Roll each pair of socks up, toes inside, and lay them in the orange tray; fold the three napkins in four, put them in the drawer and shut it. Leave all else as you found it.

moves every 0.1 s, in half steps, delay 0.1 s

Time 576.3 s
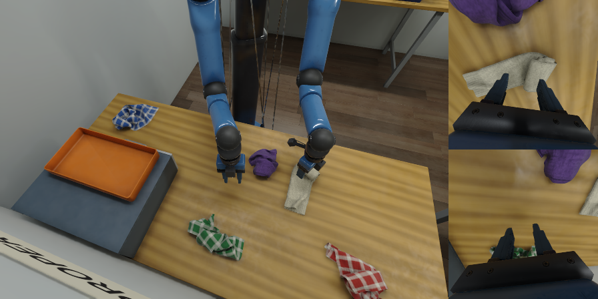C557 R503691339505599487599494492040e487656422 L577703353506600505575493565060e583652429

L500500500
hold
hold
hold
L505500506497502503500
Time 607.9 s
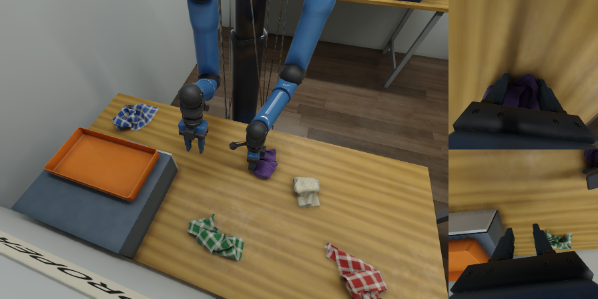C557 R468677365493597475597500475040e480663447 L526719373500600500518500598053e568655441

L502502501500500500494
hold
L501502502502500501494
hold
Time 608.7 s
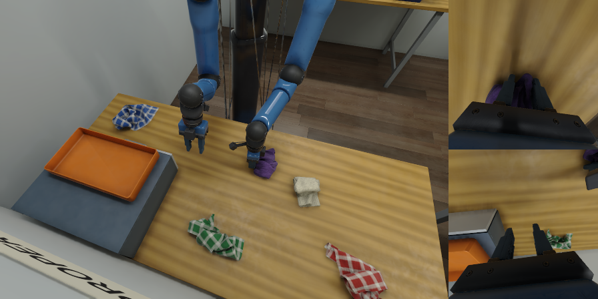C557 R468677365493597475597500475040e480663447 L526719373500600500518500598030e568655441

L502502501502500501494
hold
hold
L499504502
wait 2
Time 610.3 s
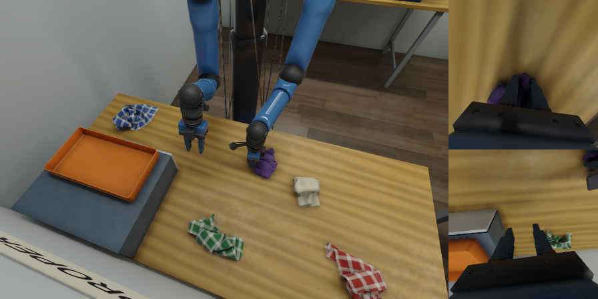C557 R468677365493597475597500475040e480663447 L526719373500600500518500598024e568655440

hold
hold
hold
L501504502
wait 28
L502504501500500500494
hold
L501504502501500498494
hold
L499504502502500501495
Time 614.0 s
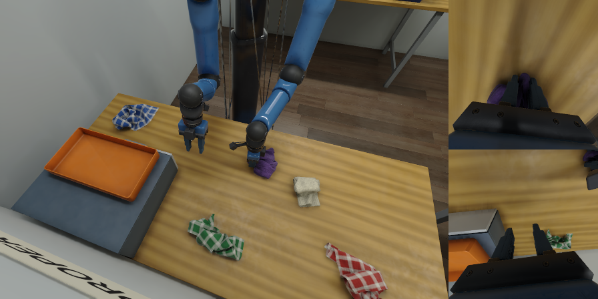C557 R468677365493597475597500475040e480663447 L526719373500600500518500598019e568655441

hold
L501502502502500501494
hold
L502502501500500500496
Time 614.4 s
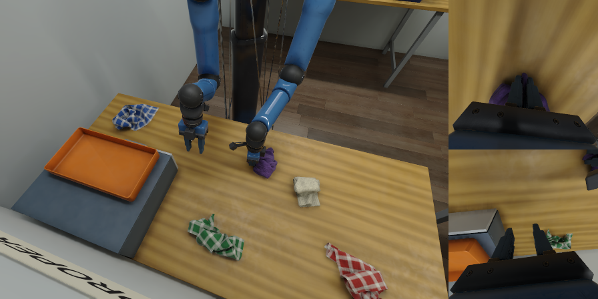C557 R468677365493597475597500475040e480663447 L526719373500600500518500598011e568655440

hold
L499502502500500500497
L499502502502500501497
L502504501502500501497
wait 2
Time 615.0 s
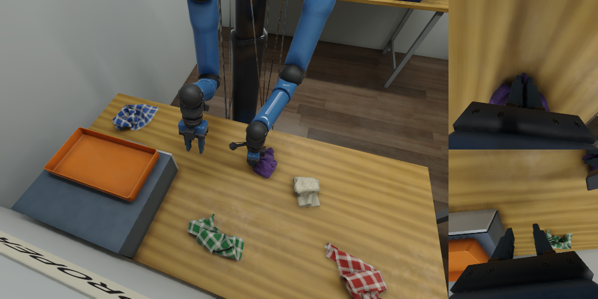C557 R468677365493597475597500475040e480663447 L526719373500600500518500598011e568655440

hold
hold
L500494500
L500486500500500500500
L500470500
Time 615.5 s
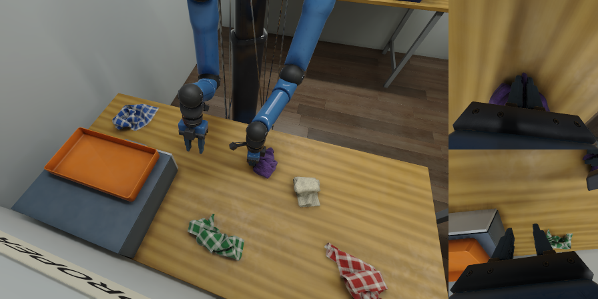C557 R468677365493597475597500475040e480663447 L526719373500600501518499598011e568655440

L500452500498500501500
L500438500493500504500
L500434500490500505500
L500432500488500507500
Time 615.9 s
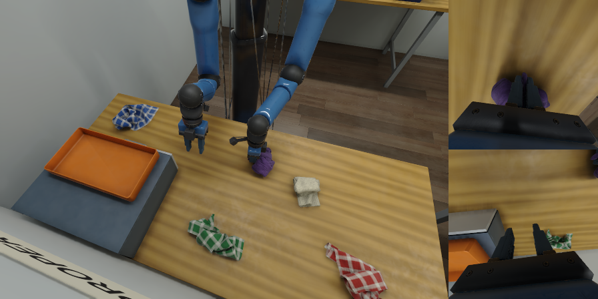C557 R468677365493597475597500475040e480663447 L526709373498600498518503598011e569656442

L501430498488500507500
L501430498485500508500
L497430495485500510500
L497432497482500512500
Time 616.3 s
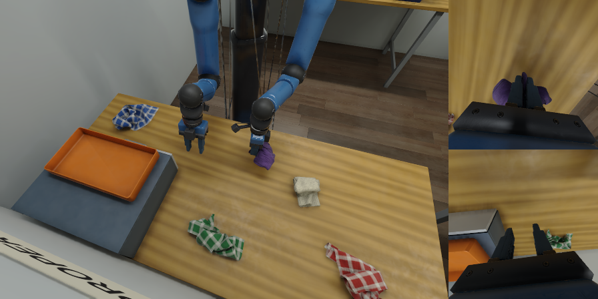C557 R468677365493597475597500475040e480663447 L526694372492599487518514597011e571657445

L497432495480500513500
L495432494480500513497
L493432494480500513497
L493432494480500511497
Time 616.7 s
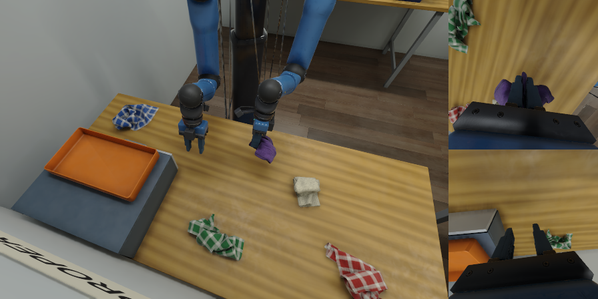C557 R468677365493597475597500475040e480663447 L525679371483595473516529594011e573658448

L493432494480500511497
L493430494482500512497
L496430493482500512497
L496430493482500512497
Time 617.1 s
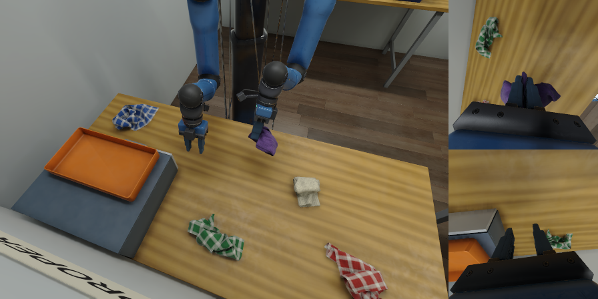C557 R468677365493597475597500475040e480663447 L524663370475588460512544589011e573659448

L495432494482500512497
L493432494482500512497
L493432494482500512497
L493430494483500510497
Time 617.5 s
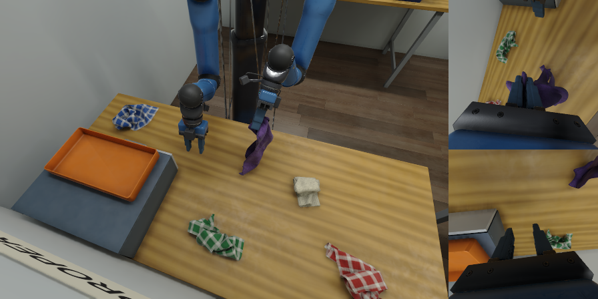C557 R468677365493597475597500475040e480663447 L523648369468579449508556582011e572658447

L495430494485500510497
L496432493487500511497
L496432493487500509497
L493432494488500505497
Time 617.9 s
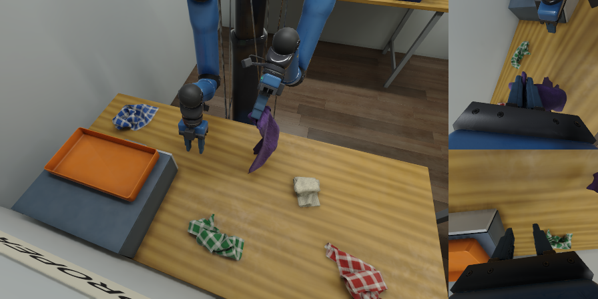C557 R468677365493597475597500475040e480663447 L522633367462570440503566575010e569656443

L493432494490500505497
L495436494492500506497
L497446495493500504497
L497462497494500505497
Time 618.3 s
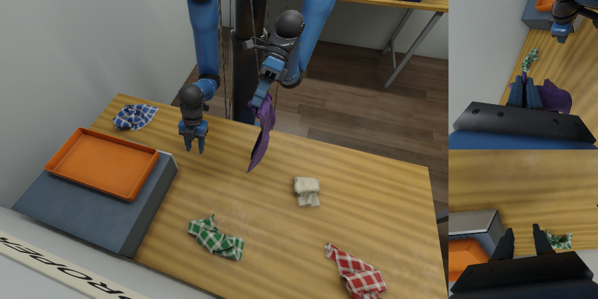C557 R468677365493597475597500475040e480663447 L521618366459564435500572570010e565652435

L498478499495500503497
L500490500498500501497
L500496500498500501497
L500500500500500500497
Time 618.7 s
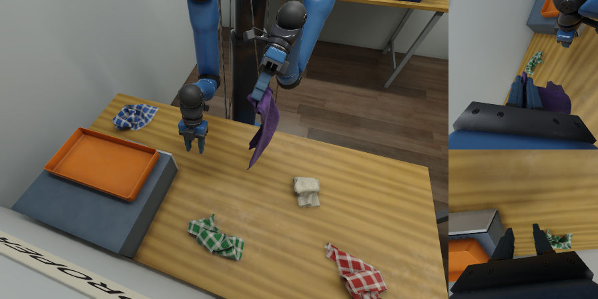C557 R468677365493597475597500475040e480663447 L520613365457561433499574567010e563650433

L500500500500500500497
L500500500500500500497
L500500500500500500497
hold
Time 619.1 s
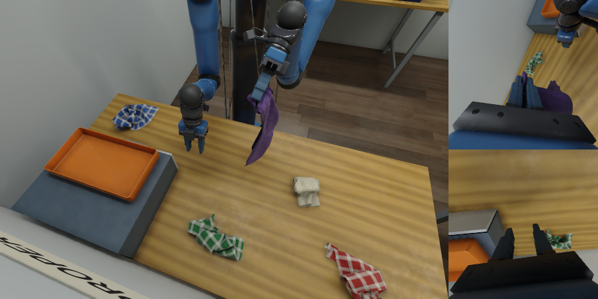C557 R468677365493597475597500475040e480663447 L520613365457560433499574567010e563650433

L500498500500500500497
hold
hold
hold
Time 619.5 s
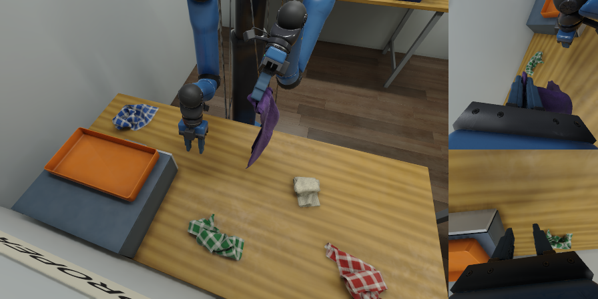C557 R468677365493597475597500475040e480663447 L520613365457561433499574568010e563650432

hold
hold
hold
hold
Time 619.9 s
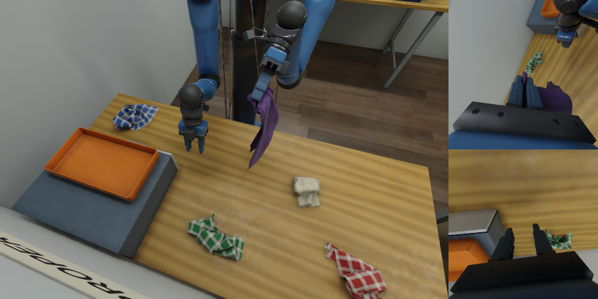C557 R468677365493597475597500475040e480663447 L520613365457561433499574568010e563650432

hold
hold
hold
hold
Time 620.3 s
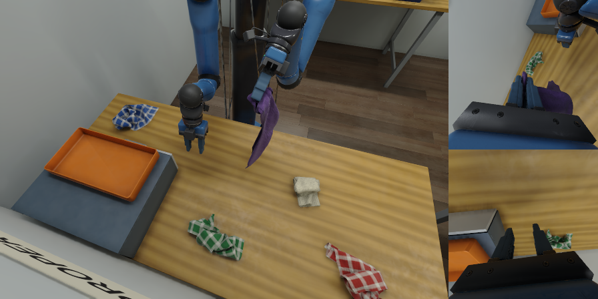C557 R468677365493597475597500475040e480663447 L520613365457561433499574568010e563650432

hold
hold
hold
hold
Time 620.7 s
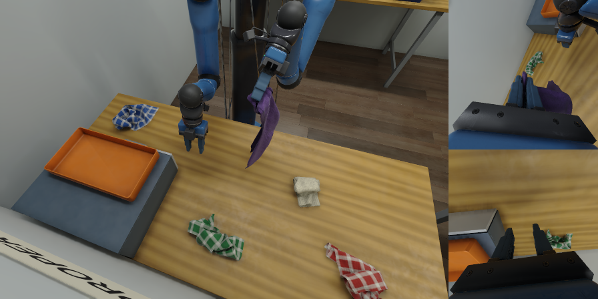C557 R468677365493597475597500475040e480663447 L520613365457561433499574568010e563650432

hold
hold
hold
hold
R493496502498502499500 L506504502500496500500
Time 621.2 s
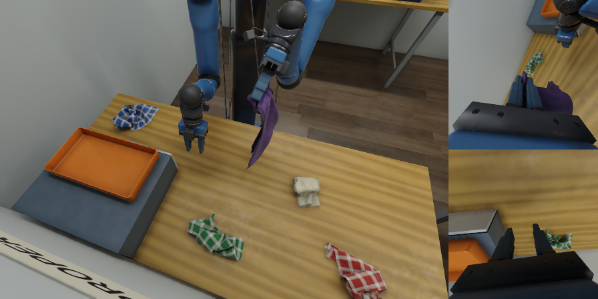C557 R468677365493597475597500475040e480663447 L520613365457561433499574568010e563650432

R486494504498504501500 L512508503501492502500
R474488509494506505500 L521514506505488506500
R461482514490510505500 L533520507509486511500
R451478517488514505500 L541526510513482514500
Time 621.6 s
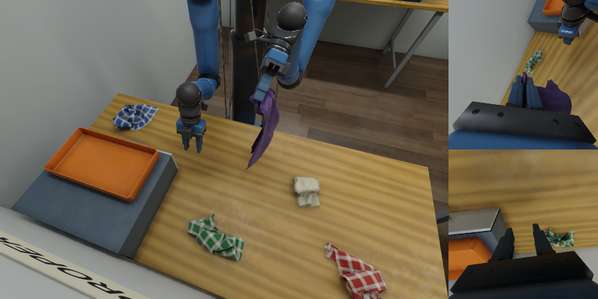C557 R465676366491596473596501473040e480663448 L522615366460561432494572569010e564651434

R447476518486514506500 L545528509514478517500
R443476519485514508500 L547530509514478517497
R443476519488516507500 L547532509515478515497
R443476519488516507500 L547532509515476515497
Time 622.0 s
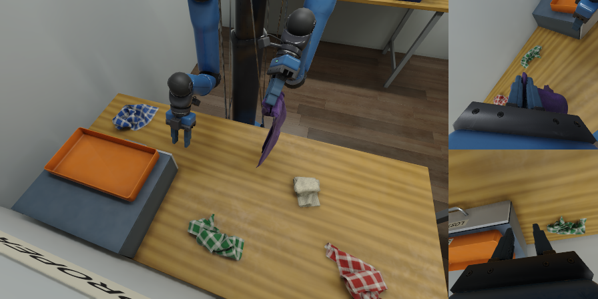C557 R453671370484592465593502463040e481663453 L532621368462563432475563573010e571655439

R443476519485514508500 L545530509513476512497
R443476519485514508500 L545530509514476510497
R442474521488516507500 L545532509514476510497
R442474521488516507500 L541528508512476508497
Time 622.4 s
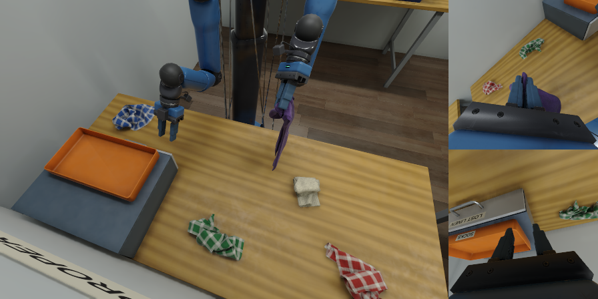C557 R441666374475587458588502452040e482663456 L542628370468567433456552573010e576658445

R443474519485516508500 L538524507511478505497
R449478517488514507500 L526516505507484504497
R458482515490512505500 L515510504504490501497
R468486511493508504500
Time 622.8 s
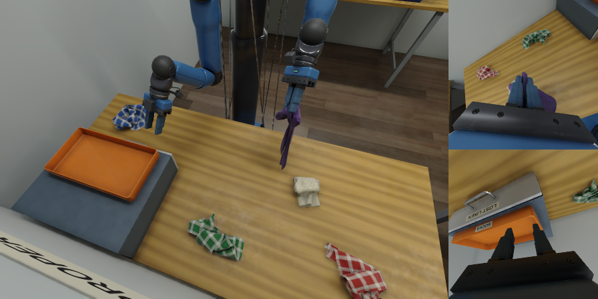C557 R429660378466581453582500443040e483663457 L550633371474571434443544569010e579660449

R481492507495504503500 L502500501500498500497
R491496502 L500500500500500500500
hold
hold
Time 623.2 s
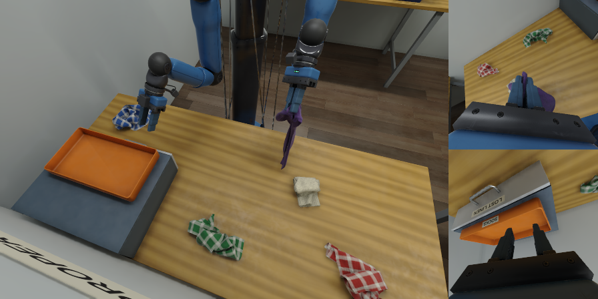C557 R424658379463579451580500439040e483663457 L551634372476571434441544568010e580660450

hold
hold
hold
hold
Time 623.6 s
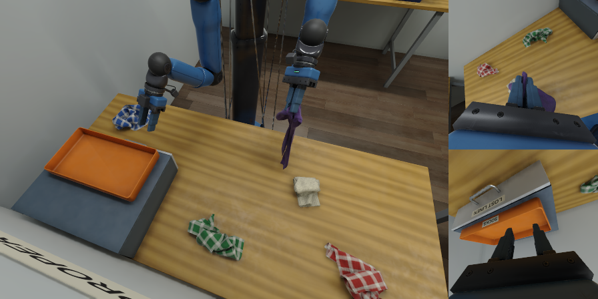C557 R424658379463579451580500439040e483663457 L551634372476571434442544568010e580660450

hold
hold
hold
hold
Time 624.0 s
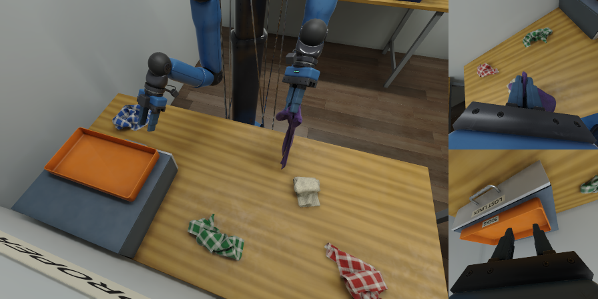C557 R424658379463579451580500439040e483663457 L551634372476571434442544568010e580660450

hold
hold
L496504501502500501500
L491510502504500501500
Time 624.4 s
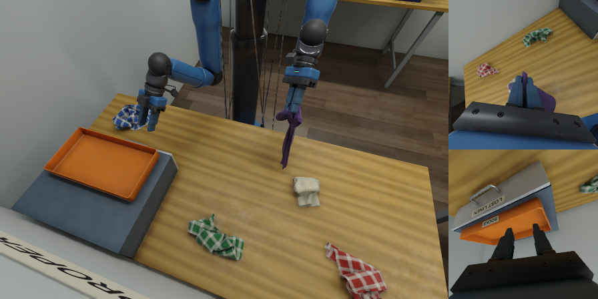C557 R424658379463579451580500439040e483663457 L551634372476571434442544568010e580660450

L484518504506500500500
L477524506506502500500
L469530508506502502500
L464532508508502502500
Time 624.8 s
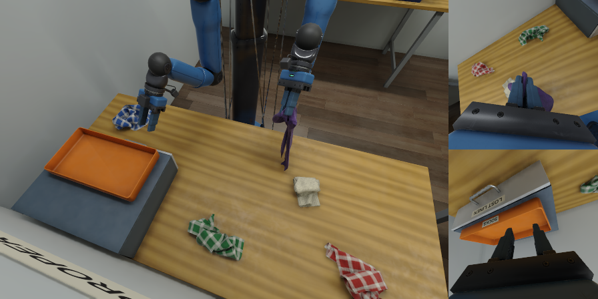C557 R424658379463579451580500439040e483663457 L547638372475574437442540571010e579660451

L460530507508502500500
L457530504510502501500
L457530504512502501500
L457530504512502501500
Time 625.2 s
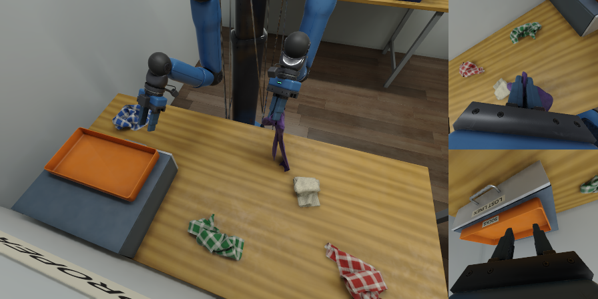C557 R424658379463579451580500439040e483663457 L538645374474578443443535574010e578660453

L457530504513502499500
L460532503513502499500
L460532503515502500500
L460532503515502498497
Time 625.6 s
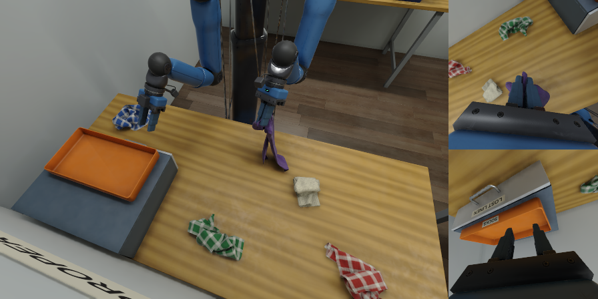C557 R424658379463579451580500439040e483663457 L529653374473583451444528578010e575660452

L460534501513500498500
L460534501514500496500
L461534499516502496500
L463534500516502496500
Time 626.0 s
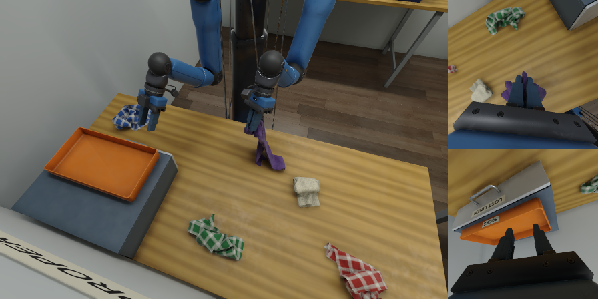C557 R424658379463579451580500439040e483663457 L520660374476589461445521581010e571658449

L463534500514500496500
L463536498514500494500
L463536498515502492500
L463534498515502492500
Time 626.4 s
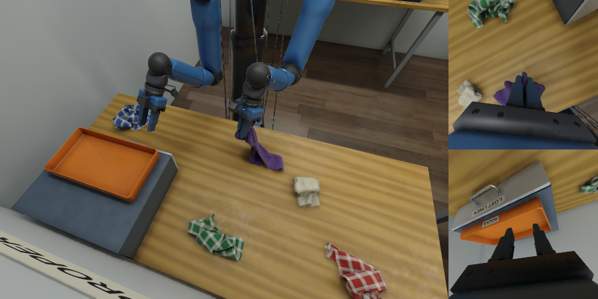C557 R424658379463579451580500439040e483663457 L511668374479594471446514583010e566656445

L462534495515500492500
L462534493515500490500
L463536490516500488500
L464536488515500490500
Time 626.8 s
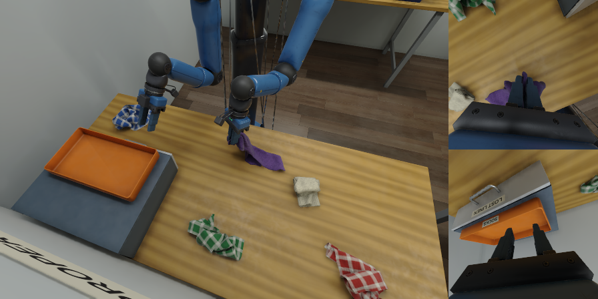C557 R424658379463579451580500439040e483663457 L503676373487598483447508585010e560652439

L464534488515500490500
L467534486513500491500
L467534484510500493497
L468536482508500494500
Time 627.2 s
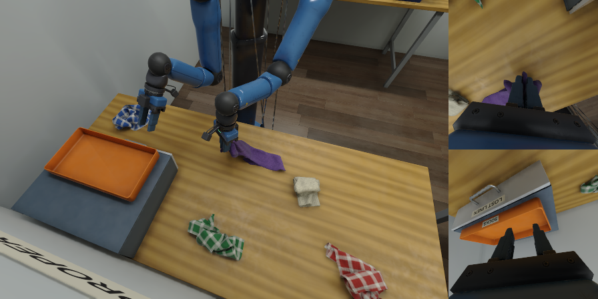C557 R424658379463579451580500439040e483663457 L495685369495600493448503585010e552645432

L468534482
L468534482499500502500
L468536480494500507500
L468536480491500510500
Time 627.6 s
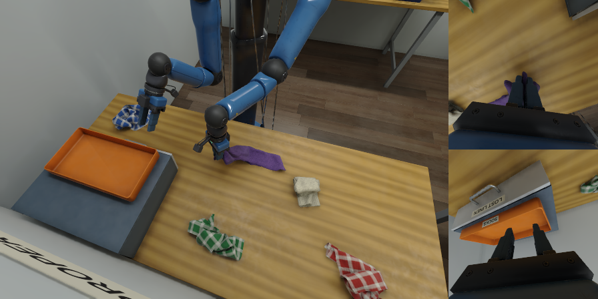C557 R424658379463579451580500439040e483663457 L488692365496600496448502585010e545638427

L470536481488500513500
L470536481485500516500
L472538482482500518500
L472540482482500518500
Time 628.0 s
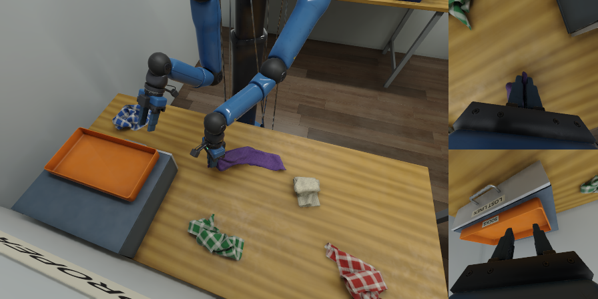C557 R424658379463579451580500439040e483663457 L481701361486598486447505585010e544638427

L472540482483500516500
L474538482485500515500
L475536485485500515500
L479532488485500515500
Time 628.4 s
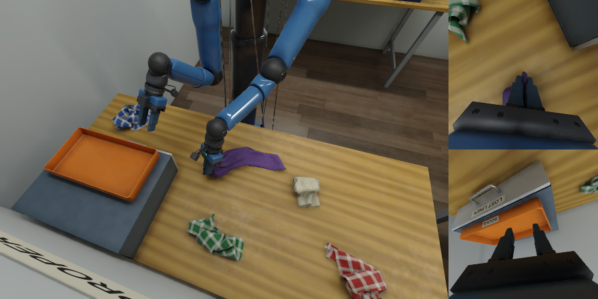C557 R424658379463579451580500439040e483663457 L476710357475594475446509584010e545639428

L486522492488500511500
L493512494491500508500
L497504497
hold
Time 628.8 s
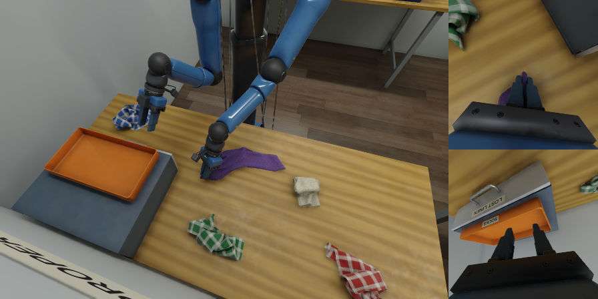C557 R424658379463579451580500439040e483663457 L473714355468589468446511583010e545639429

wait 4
L500500500500500500506
L500498500
L500496500500500500522
L500496500
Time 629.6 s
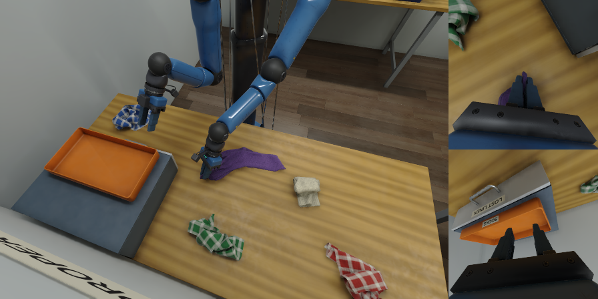C557 R424658379463579451580500439040e483663457 L473714355468589467446511583010e545640429

L500496500500500500520
L501492502
L503486503500500500506
L505472504
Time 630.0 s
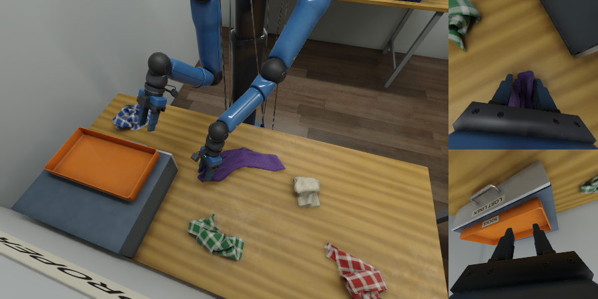C557 R424658379463579451580500439040e483663457 L473713355468589467446511583044e546640429

L505458504
L511452505500504500500
L519450507501508498500
L529460508502514494500
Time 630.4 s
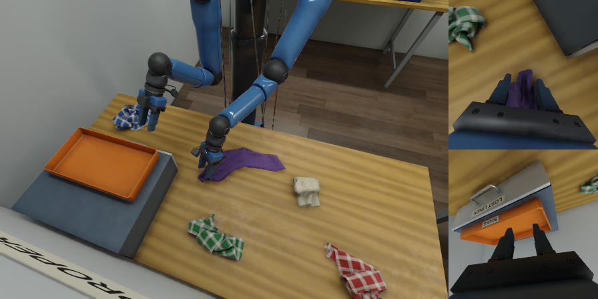C557 R424658379463579451580500439040e483663457 L474705356468589468447511584050e548643432

L538476507503520490500
L543488504503524488500
L544494504503528488500
L547496503501530488500
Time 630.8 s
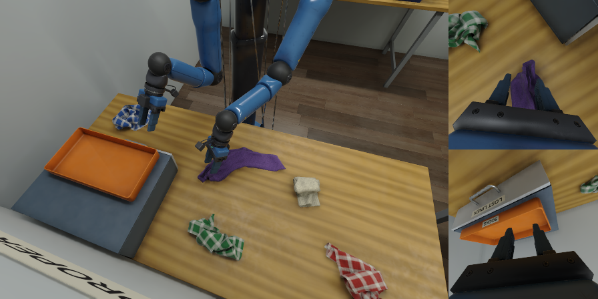C557 R424658379463579451580500439040e483663457 L482699358469591474460513591050e553646433

L548496506502530486497
L548496506504528487500
L549496504504528487500
L549496504504530487500
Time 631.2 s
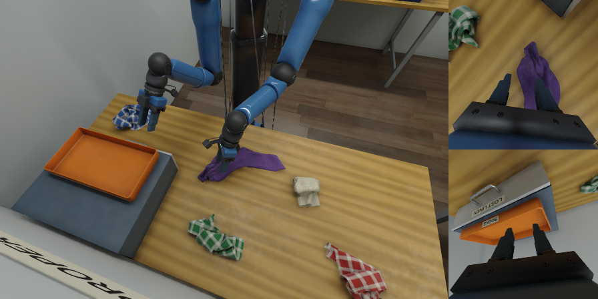C557 R424658379463579451580500439040e483663457 L492698359473595482482514597047e557648432

L549498504504530487500
L549496504503528488500
L549496504501528488500
L549496504502530486500
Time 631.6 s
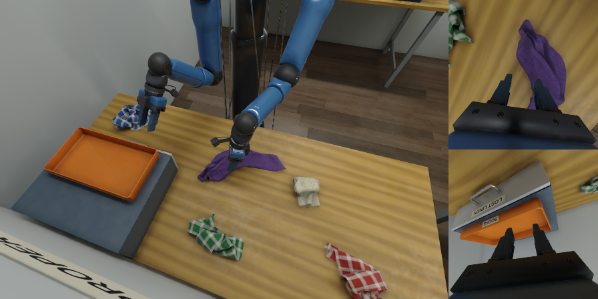C557 R424658379463579451580500439040e483663457 L503697359479597490506512599047e560648431

L549496504504530487500
L549496504504528487500
L551496504504528487500
L549496504504528487500
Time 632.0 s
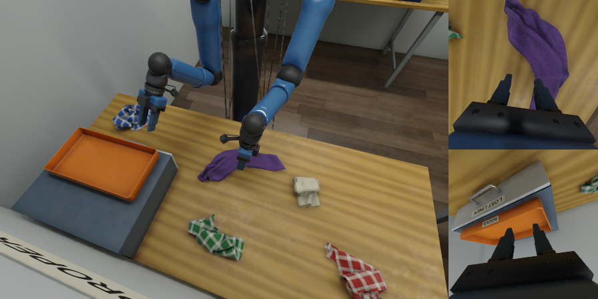C557 R424658379463579451580500439040e483663457 L514696360487599495529508595047e563649431

L549496502501528488500
L545496503501528488500
L541494501503524488497
L529496502502516492500
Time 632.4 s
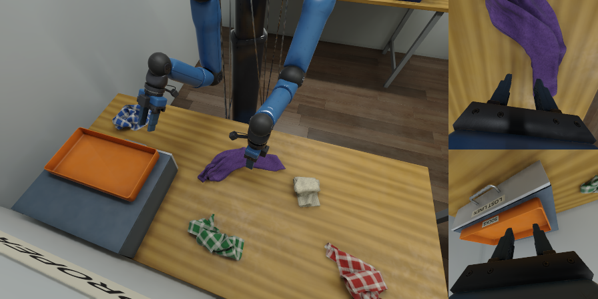C557 R424658379463579451580500439040e483663457 L525695361496600499549503587047e565650431

L518498501501510496500
hold
L502500501501502498500
hold
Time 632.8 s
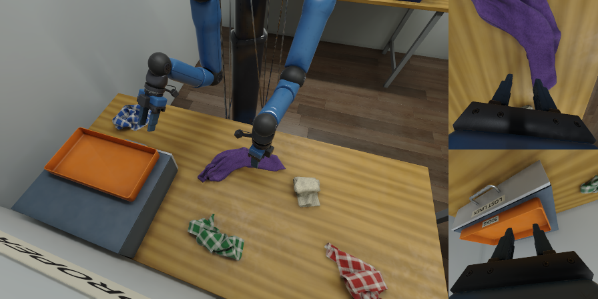C557 R424658379463579451580500439040e483663457 L529695361499600500557500582044e566650431

hold
hold
hold
L504500501500502500500
L508502502500508500500
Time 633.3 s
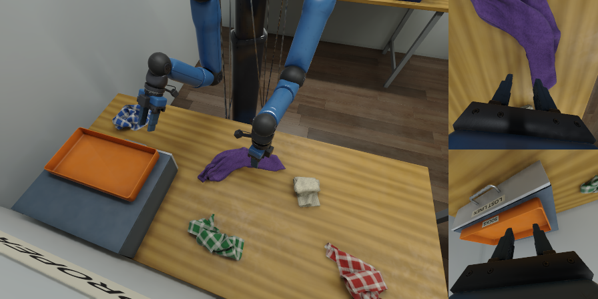C557 R424658379463579451580500439040e483663457 L529695361500600501557499582044e566650431

L515506506499516502500
L523510509499524502503
L529512508498528501500
L530512511498532501500
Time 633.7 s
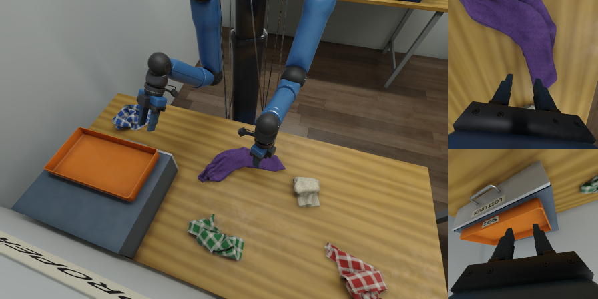C557 R424658379463579451580500439040e483663457 L532696362499600500566500575044e568651432

L530514511499534502500
L530514511499534502500
L531514509499534502500
L532514511500534500500
